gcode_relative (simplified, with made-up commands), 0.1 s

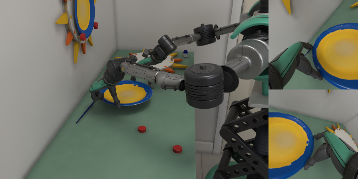R 520 128 55, 5 11 -99, 95 -32 1, 96, tips 14 -13 122, 24 106 124, 6 106 125, -10 40 66, -22 39 60. L 570 340 55, -2 -12 -99, -99 15 0, 96, tips 14 13 123, 24 -106 123, 7 -106 125, -10 -40 66, -21 -39 60. Base. Camera 18 1131 603, 42 -78 -46, -89 -46 -3

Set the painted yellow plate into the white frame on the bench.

T1 G91 G1 X2.0 Y-12.5 Z6.2 A0.2 B0.0 C-0.4 S89.0
T1 M100 (thumb) 0.9 -1.6 -0.9
T2 G91 G1 X3.0 Y-12.9 Z6.1 A-0.2 B0.0 C-0.4 S88.6
T2 M100 (index) -0.3 1.2 0.7
